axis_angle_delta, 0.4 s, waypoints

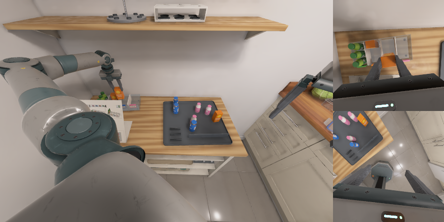R 515 -86 456, 0 0 -100, 0 -100 0, 128. L 348 833 201, 11 13 -99, 77 -64 0, 47. Base. Head 45 47. Camera 111 60 721, 48 48 -73, 71 -71 0

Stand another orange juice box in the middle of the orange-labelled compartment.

right position: 0.0 0.0 0.0; rotation: 0.67 -0.74 0.05 0.1
left position: -4.9 8.0 -0.1; rotation: 0.56 0.11 -0.82 0.5; gripper: 3.7
base: 0.0 0.0 0.0
head: -0.2 0.0
